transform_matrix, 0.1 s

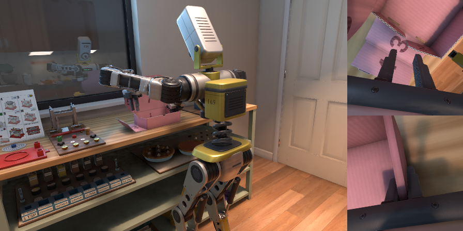R 509 -104 24, 52 0 -85, 0 -100 1, 9. L 498 174 124, -1 -10 -99, -93 -36 5, 30. Base. Camera -765 779 453, 79 -55 -27, -58 -81 -4
right matrix: 0.853 0.003 0.521 0.509 0.006 -1.000 -0.003 -0.104 0.521 0.005 -0.853 0.024; gripper: 0.009
left matrix: 0.361 -0.932 -0.010 0.498 -0.928 -0.359 -0.101 0.174 0.090 0.045 -0.995 0.124; gripper: 0.030
base: 0.000 0.000 0.000

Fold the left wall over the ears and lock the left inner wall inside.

right matrix: 0.850 0.004 0.526 0.508 0.006 -1.000 -0.002 -0.103 0.526 0.005 -0.850 0.015; gripper: 0.008
left matrix: 0.623 -0.782 0.009 0.498 -0.769 -0.615 -0.171 0.206 0.140 0.100 -0.985 0.124
